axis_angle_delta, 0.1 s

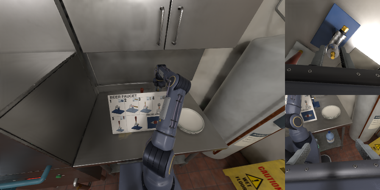R 280 -170 424, 17 81 -56, 98 -20 0, 110. L 195 753 138, 0 0 -100, 51 -86 0, 36. Base. Head 84 42. Camera -20 85 707, 8 74 -67, 99 -10 0

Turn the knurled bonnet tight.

right rotation: 0.88 -0.46 0.14 0.1
left position: 0.1 0.0 -0.1; rotation: 0.00 0.00 1.00 22.4; gripper: 0.0
base: 0.0 0.0 0.0
